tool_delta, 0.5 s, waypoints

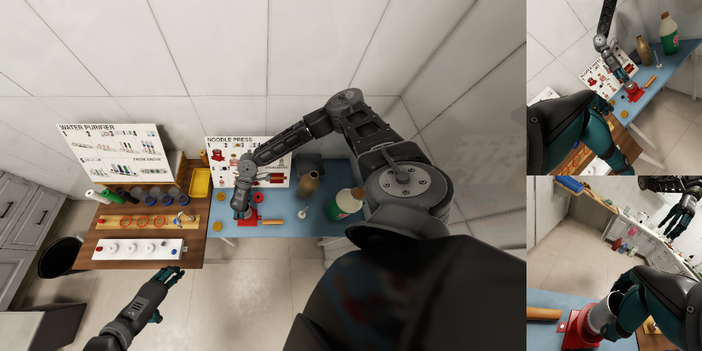R -80 738 217, 1 100 0, -39 0 -92, 60, tips 15 9 124, 24 84 126, 6 84 126, -10 40 66. L -269 606 -77, -1 100 0, -28 0 -96, 96, tips 15 12 123, 21 -106 124, 4 -106 125, -13 -107 122. Base. Head -60 63. Camera 918, 0 89 45, 100 0 0

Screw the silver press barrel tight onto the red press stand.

R500501499500499379499t500500500i500501500m500500500r500500500 L500500500 B500500500 E500500
